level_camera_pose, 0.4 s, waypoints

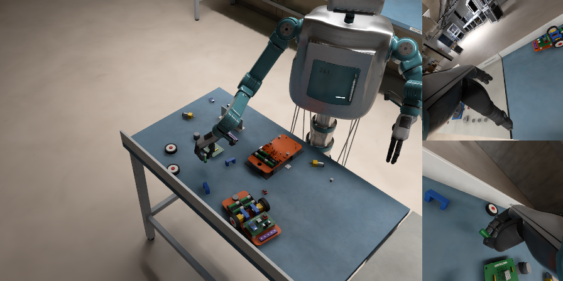R -33 1334 1284, -4 100 -1, -99 -4 -12, 9, tips 16 33 124, 24 58 125, 6 56 126. L 651 1062 1059, 0 100 0, 39 0 92, 96, tips 15 12 123, 21 -106 124, 4 -106 125. Base. Camera 1389, 0 69 72, 100 0 0
R492834571496600499401496488009t500500500i500500500m500500500 L663765515500600500539500592096t500500500i500500500m500500500 B500500500

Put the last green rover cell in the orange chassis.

R492833571496600499401496488000t501512496i499495498m500494497
